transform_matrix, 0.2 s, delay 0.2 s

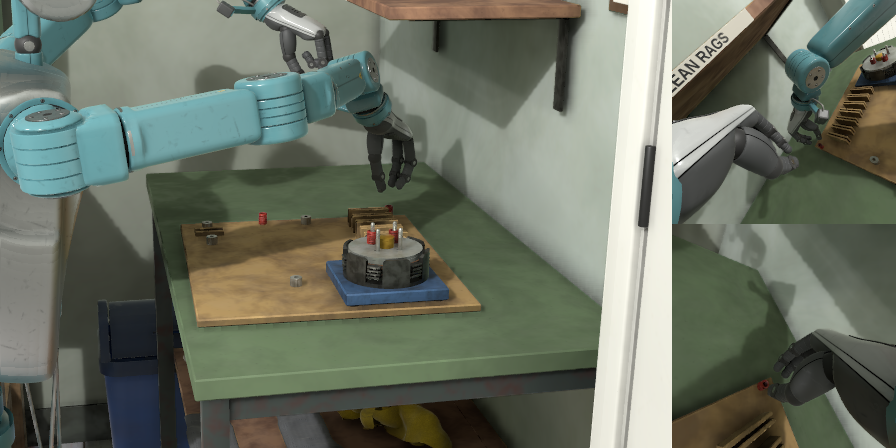R 737 6 74, 0 0 -100, 95 31 0, 19, tips 15 30 125, 24 64 126, 6 64 125. L 641 114 235, 13 -12 -98, -73 66 -18, 1, tips 16 -35 124, 16 -59 125, 7 -43 74. Base. Camera -154 -1614 561, 42 86 -29, 90 -44 1
right matrix: -0.314 0.949 -0.001 0.737 0.949 0.314 -0.001 0.006 -0.001 -0.001 -1.000 0.074; gripper: 0.019; thumb: 0.015 0.030 0.125; index: 0.024 0.064 0.126; middle: 0.006 0.064 0.125
left matrix: -0.665 -0.735 0.132 0.641 -0.747 0.655 -0.115 0.114 -0.002 -0.175 -0.985 0.235; gripper: 0.001; thumb: 0.016 -0.035 0.124; index: 0.016 -0.059 0.125; middle: 0.007 -0.043 0.074
base: 0.000 0.000 0.000

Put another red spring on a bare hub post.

right matrix: -0.315 0.949 -0.002 0.736 0.949 0.315 -0.002 0.006 -0.001 -0.002 -1.000 0.038; gripper: 0.022; thumb: 0.015 0.029 0.124; index: 0.024 0.066 0.125; middle: 0.006 0.065 0.125
left thumb: 0.016 -0.034 0.124
